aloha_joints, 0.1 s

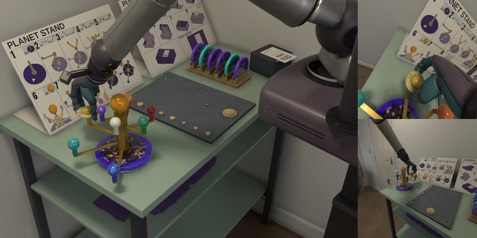R joints -50 64 -22 80 -32 13 76, 598 322 113, 0 0 -100, 100 -4 0, 59, tips 15 9 125, 24 83 126, 6 84 126, -10 43 56, -22 42 51. Torso joints 862. Base. Camera -308 833 764, 60 -57 -56, -69 -72 0
[-0.877, 1.111, -0.378, 1.403, -0.551, 0.225, 1.335, 0.62, 0.015, 0.009, 0.125, 0.024, 0.083, 0.126, 0.006, 0.084, 0.126, -0.010, 0.043, 0.056, -0.022, 0.042, 0.051, 0.862, 0.000, 0.000, 0.000]

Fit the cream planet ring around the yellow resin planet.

[-0.859, 1.049, -0.351, 1.422, -0.552, 0.258, 1.300, 0.75, 0.015, 0.003, 0.125, 0.024, 0.091, 0.126, 0.006, 0.091, 0.126, -0.010, 0.041, 0.060, -0.022, 0.041, 0.055, 0.862, 0.000, 0.000, 0.000]
